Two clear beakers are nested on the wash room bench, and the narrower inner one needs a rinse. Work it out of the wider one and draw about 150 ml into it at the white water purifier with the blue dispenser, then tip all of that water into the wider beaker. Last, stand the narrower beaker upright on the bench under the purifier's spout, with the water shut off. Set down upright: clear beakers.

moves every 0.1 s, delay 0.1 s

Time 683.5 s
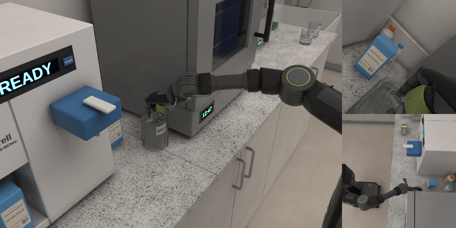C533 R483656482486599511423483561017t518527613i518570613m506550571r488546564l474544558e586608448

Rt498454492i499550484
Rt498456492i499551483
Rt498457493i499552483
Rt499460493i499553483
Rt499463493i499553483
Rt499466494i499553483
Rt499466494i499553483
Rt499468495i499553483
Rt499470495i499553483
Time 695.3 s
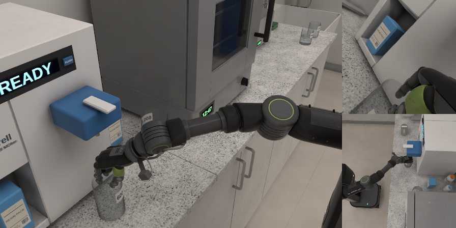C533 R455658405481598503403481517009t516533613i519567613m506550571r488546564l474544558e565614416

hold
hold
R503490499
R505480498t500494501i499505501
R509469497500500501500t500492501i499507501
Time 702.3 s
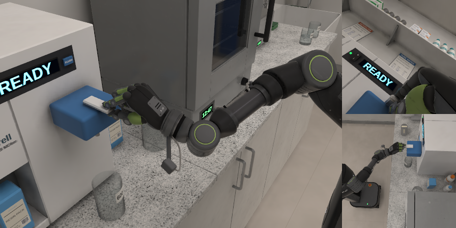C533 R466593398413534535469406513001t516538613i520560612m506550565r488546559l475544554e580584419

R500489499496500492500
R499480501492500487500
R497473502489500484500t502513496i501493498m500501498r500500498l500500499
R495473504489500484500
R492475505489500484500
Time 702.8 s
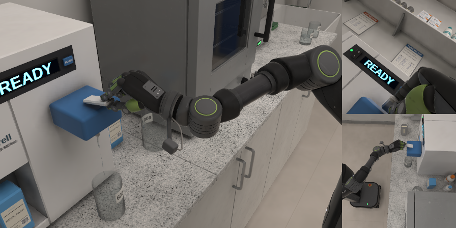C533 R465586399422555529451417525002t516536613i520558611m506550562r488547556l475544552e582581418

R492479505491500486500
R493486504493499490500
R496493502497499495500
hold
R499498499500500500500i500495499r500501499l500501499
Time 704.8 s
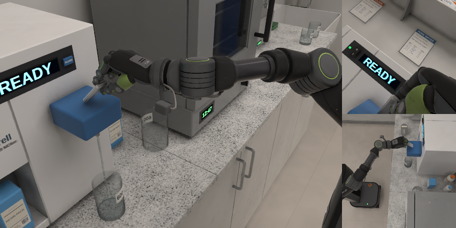C533 R462580400431569522439428532001t516538613i520560612m506551561r488547555l475545551e580582415

hold
hold
hold
Rt503513496i501492498l500501500
hold
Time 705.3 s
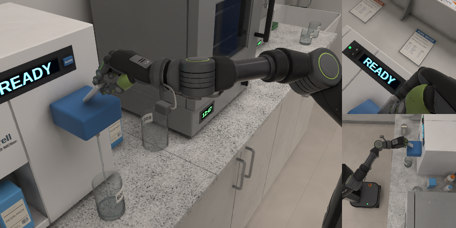C533 R462580400431569522439428532001t516538613i520560612m506551561r488547555l475545551e580582415

hold
R500500499
hold
hold
hold
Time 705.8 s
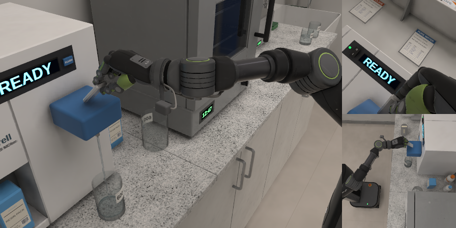C533 R462580400431569522439428532001t516538613i520560612m506551561r488547555l474546551e580582416

hold
hold
hold
hold
hold
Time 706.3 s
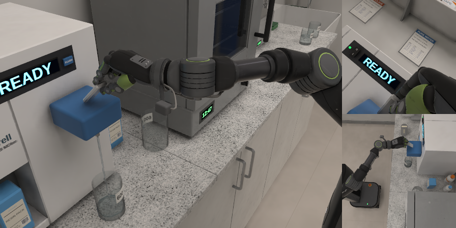C533 R462580400431569522439428532001t516538613i520560612m506551561r488547555l474546551e580582416

hold
hold
hold
hold
hold
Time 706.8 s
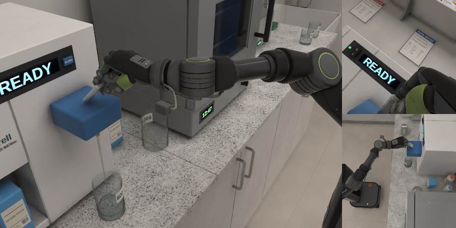C533 R462580400431569522439428532001t516538613i520560612m506551561r488547555l474546551e580582416

hold
hold
hold
hold
hold
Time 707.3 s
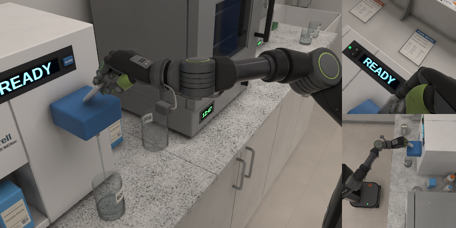C533 R462580400431569522439428532001t516538613i520560612m506551561r488547555l474546551e580582416

hold
hold
R500500499501500501500
R503505497504500505500
R507512495507501509500
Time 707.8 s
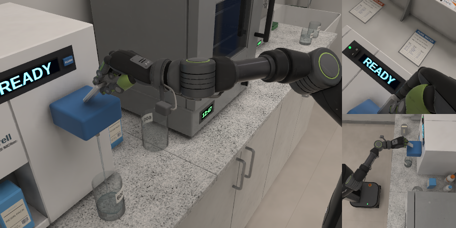C533 R463580400429566524441426531000t517539613i519561612m506551561r488547555l474546551e581581416

R509519493509500513500e506498509
R509524493511500516500
R507527495512500517500t502510496
R504528497512500517500
R501526499510500515500
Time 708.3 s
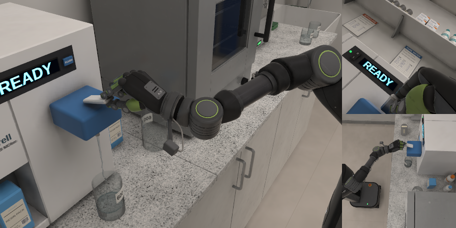C533 R466590398415541534462409516000t516539613i519561612m506551561r488547555l474546551e582582418

R500523500508500513500
R499516500505500508500
hold
hold
Rt502507497
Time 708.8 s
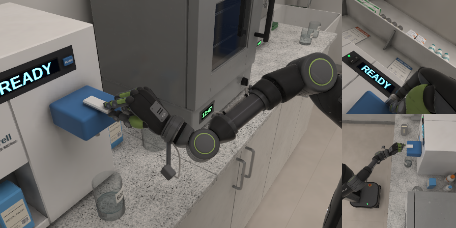C533 R467594397411526536475404509000t517541612i519563612m506551561r488547555l474546551e579584417

hold
Rt501504499i501494499
Rt500500501i500501500
Rt500499500
R497505502t500498500i500501500
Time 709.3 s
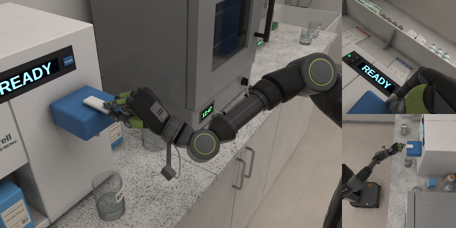C533 R467594397411527536475404509001t517541613i519565613m506551561r488547555l474546551e579585417

Rt500497499i500501500
Rt500496500i500502500
R497504502500500499500t500493501i499506501m500499503r500500502l500499502
Rt500493501m500500505r500499503l501498503
Ri499505500m500500505r500498504l500499504
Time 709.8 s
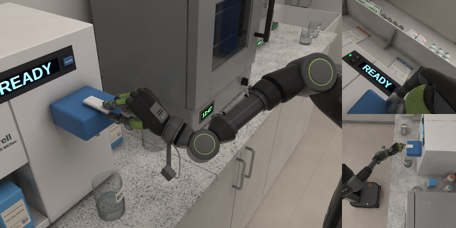C533 R466595397411527536474404509009t517534613i518570613m506550564r488547557l475545552e579585417

Rt499496500i499503500m500500502r500499505
Rm500500504r500500503l500500502
Ri499501500m500500504r500500504l500500503
R504500497t500495500i499506500m500500504
R512499492t500489500i498512499
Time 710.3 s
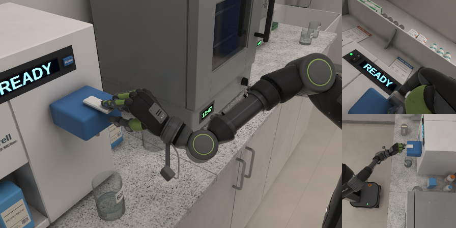C533 R466596398411528536474404509015t516530613i518573613m506550570r488546563l475544557e579585417

R523498485498500500500t500494501i499508500
R532497479494500501500t500491500i499508499
R534502480488501501500t500489500i499509499
R529512488484501501500t500484500i500512498
R521521498481501501500t500482500i500515497
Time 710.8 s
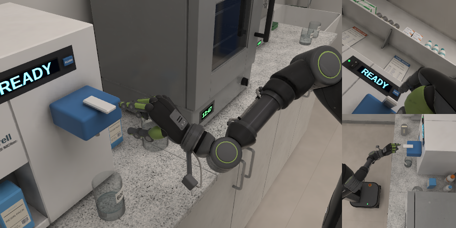C533 R479597390411531532475406522038t516515613i516586612m506550571r488546563l474544558e583581418

R516527506479501502500t500483500i500514497
R513529511479501502500e494515517
R512530513480501502500
R510531514480501501500
R507532515480501501500
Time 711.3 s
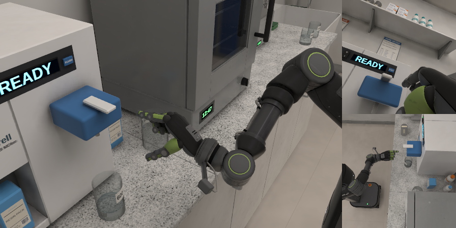C533 R486611395410538521478418553060t516498613i517598609m506550571r488546563l474544558e580587426

R504533515480501502500
R502533516480501502500
R500533516480501502500
R498533516480501501500
R497533515480501501500
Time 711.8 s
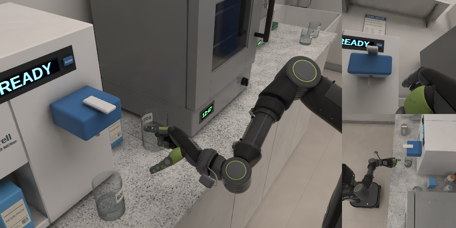C533 R486628402409541509481440577061t516497613i517599609m506550571r488546563l474544558e578596433

R497534514480501501500
R496533512480501502500
R494533511480501502500
R491533509480501502500
R489534506480501501500
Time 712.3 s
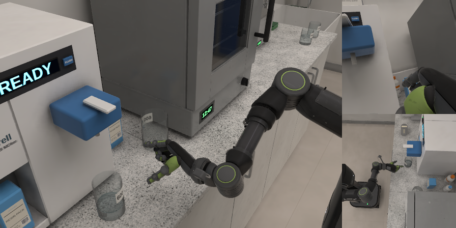C533 R483644408408539497483469593061t516497613i517599609m506550571r488546563l474544558e577608438

R488533503480501501500
R488530500481500501500
R489526498484500502500
R491520498488500501500e497518499
R495513498492500501500e498513499
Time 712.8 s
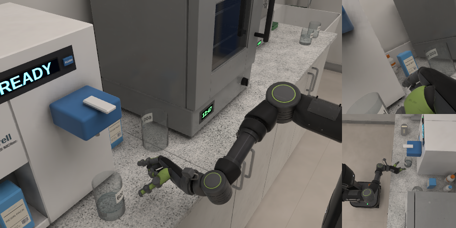C533 R478658408407535487484497599061t516497613i517599609m506550571r488546563l474544558e575618438

R498506499e500508501
R500501499499500500500
hold
R501499499
hold
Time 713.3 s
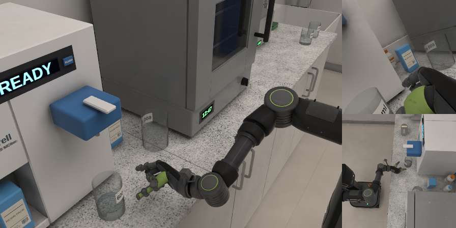C533 R477660408407534485485500599061t516497613i517599609m506550571r488546563l474544558e575620438

Rt500499500i502504499m500500504r499500501
Rt500494498i504509496m499505518r499500512l500499505
Rt500489496i506513494m499534536r498516535l499504522
Rt500486494i507513493m500554533r498547542l495530536
Ri505511493m500556517r501566526l493560523
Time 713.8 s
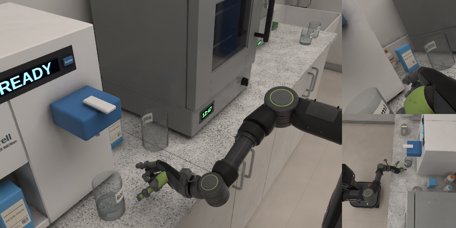C533 R477660408407534486485500599084t516488610i522608606m504575606r487558597l473547580e575620438

Ri503507495m502536501r501557504l494560504
Ri501506495m501520495r503532493l497538489
Ri501505495m501511496r501513494l500513492
Ri500505496l500507494
Ri500504496m500503499
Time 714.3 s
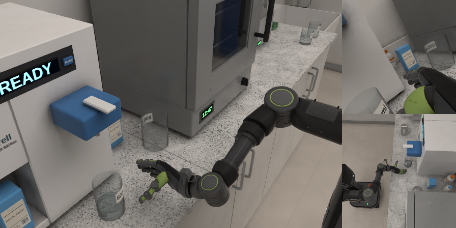C533 R477660408407534486485500599084t516482607i525614603m506617605r488616601l468608583e575620438

Ri500503496
hold
hold
R490503498i500499499
R480507496t500504500i500495504m500497502r500497502l501497503
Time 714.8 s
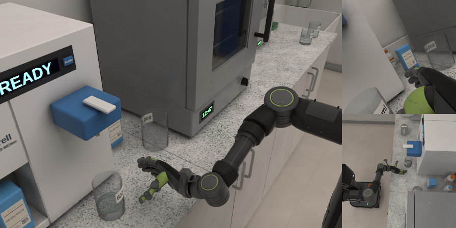C533 R476660408407534485484500599084t516482607i525617599m506618605r488617600l468610581e575620438

R470511495t501506501i500494505m500495504r500495504l501495504
R467512494l501495504
R468512494t500504501i500493504m500495503r500496503l501496504
R472511495t500503501m500495503r500495503
R476509496t500503501
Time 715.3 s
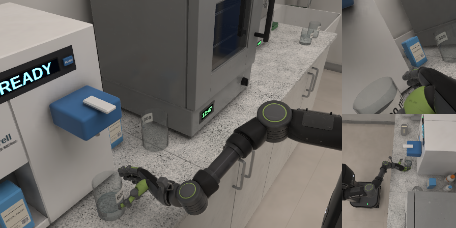C533 R461666406407534485484500599084t516489608i525608605m506611609r488611605l469604586e568627426

R480508496i500498501m500499500
R488504497t500510502i500495502m500498500
Rt500501501i501500500m501500500
Rt500505501i500498501m500498501
Rt500497500m500500501r500499501l501499501
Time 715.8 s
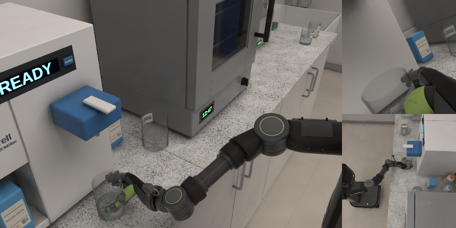C533 R455668405407534485484500599084t516494610i525605607m507609610r488608606l469603587e566630420

Rt500502502i500497502m500496502r500496503l501496503
Ri500497502m500496502
Rt500503502i500496502m500496502r500493503l502493504
Rt500503502i500496502m500497502r500493503
Ri500496502m500497502r500494502l501496502
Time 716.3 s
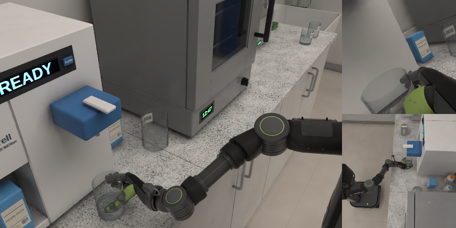C533 R455668405407534486485500599084t516496612i525600609m507604613r489602610l471596591e566630420

Rt500503501m500496501r500497501l500499500
Rt500506500i500497501m500496501r500497501l500501500
Rt500502500i500502499m500495500r500494500
Rt500499500m500494500
Rl500499501
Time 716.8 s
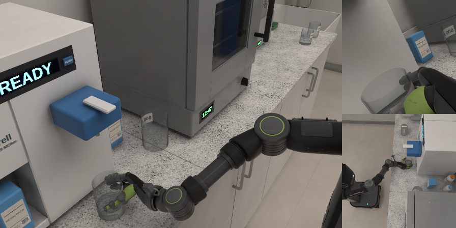C533 R455668405407534486485500599084t516499613i525599610m506597614r489593611l471597591e566630420

Ri500502499m500494500r500496500l500497502
Ri500502499m500494500r500494500
Rm500494500l501497502
Rt500502500m500499500r500502500l501497501
Rt500515502i500496501m500498500
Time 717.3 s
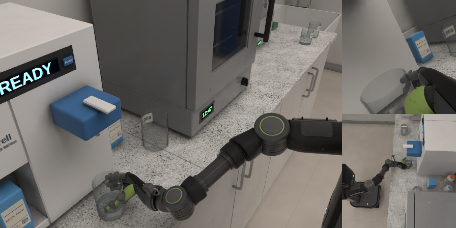C533 R455668405407534486485500599084t516496613i525602609m506591614r489590611l472592594e566630420

Rt500527502i500491503m500496501
Rt501533500i499488503m500492500r500500501
Rt501527499m500488500r500495501
Ri499491502m500485500r500492501
Ri500492502r500494501
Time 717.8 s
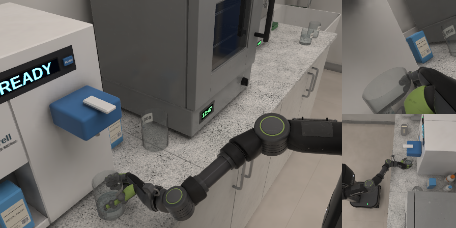C533 R455668405407534486485500599074t516505614i525596610m506594614r489593611l472591594e566630420

Rr500494501
Ri500494501
hold
hold
hold
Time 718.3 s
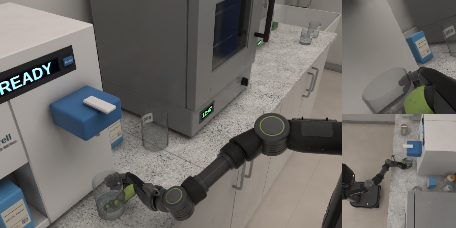C533 R455668405407534486485500599074t516504614i525595611m506593614r489593612l472591594e566630420

R500501499
hold
hold
R501490500
R502480502499501500500
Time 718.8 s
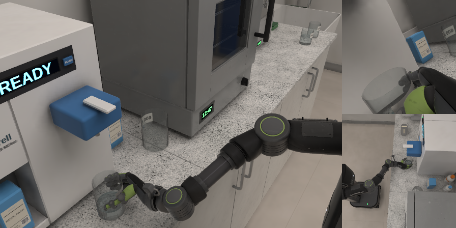C533 R455668405407535485484500599074t516504614i525595610m506593614r488593612l472591594e566629420

R506471511497505502500
R511470522494508503500
R517473534491512505500
R520475542489515506500
R522478545489516506500
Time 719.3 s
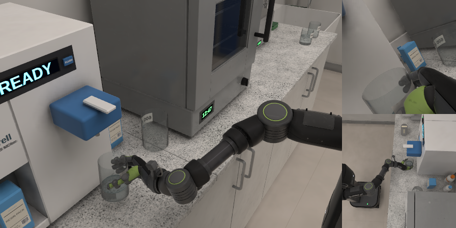C533 R461655417404529496499510599074t516504614i525595610m506593614r488593612l472591594e569623429

R523478545489517506500
R523478546488517506500e516496524
R522478546488517506500
R518479546488517506500
R513478544488517506500
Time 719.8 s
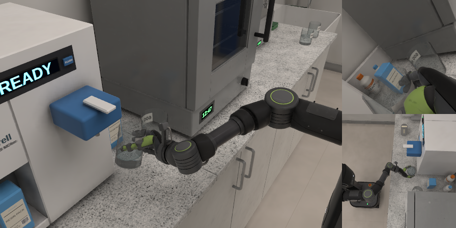C533 R471645440404521518524531592074t516504614i525595610m506593614r488593612l472591594e576620440

R506478543488517506500
R501478542489517506500
R497478542489516506500
R496478540489516506500
R497480535490514505500
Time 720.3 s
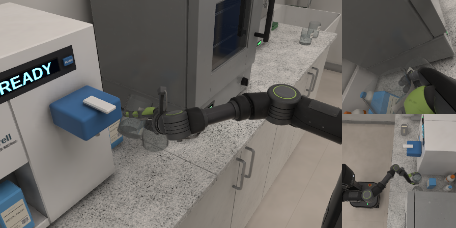C533 R471635462410518540544551574074t516504614i525595610m506593614r488593612l472591594e575618438

R500484528492512504500
R501490516495507502500
R501495506498503501500
hold
hold
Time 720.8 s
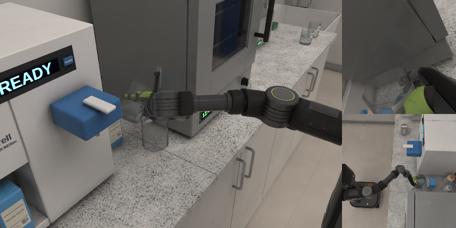C533 R471632470415519549550558565074t516504614i525595610m506593614r488593612l472591594e572616433

R501498498
hold
hold
R502497498
hold
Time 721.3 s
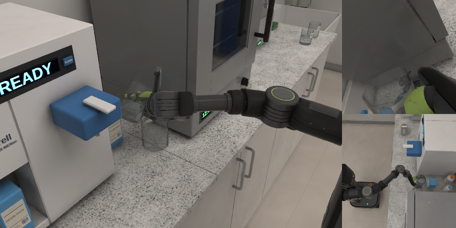C533 R471631470415518549550558565074t516504614i525595610m506593614r488593612l472591594e572616433

hold
hold
R499502497497500504500
R497506495494500507500
R494511493491500511500
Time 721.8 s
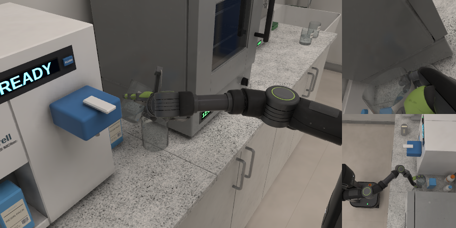C533 R470632469414516548547562563074t516504614i525595610m506593614r488593612l472591594e572617434

R493514492489500513500
R492516491488500515500
R493515492487500515500
R495511494488500514500
R497505496490500512500
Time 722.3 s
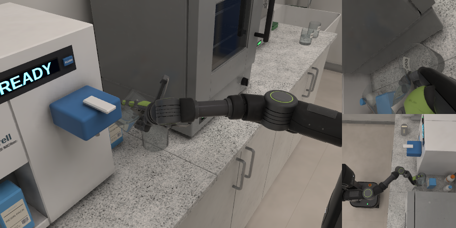C533 R466639466411505546530582548074t516504614i525595610m506593614r488593612l472591594e573621436

R500501498491500511500
R502498499491499511500
R504496501491499510500
R504495501492500510500t502528499i500493502m500490500r500497500l500500501
R503495501493500509500
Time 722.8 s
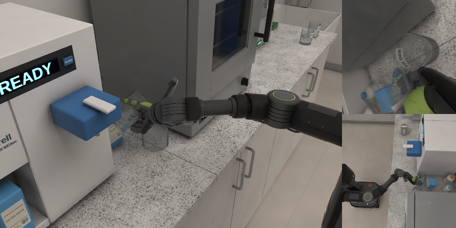C533 R467639466411497546515592535074t516505614i525596610m506593614r488593611l472592594e577623441

R502496500493500509500e506506507
R503496501493500508500e506508507
R503496500493500508500r500495501e508508507
R504496501493500508500e508504508
R503497500493500508500
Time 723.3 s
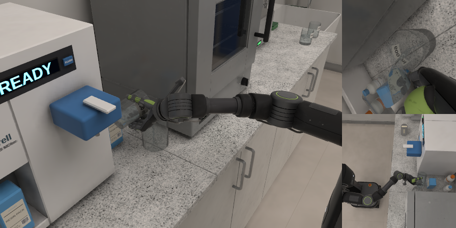C533 R468638467412490547501597524074t516505614i525597610m506594614r488594611l472589595e581626445

R503496502494500509500
R503496501494500509500
R504496502493500509500
R504496501492500509500
R505496502491500510500
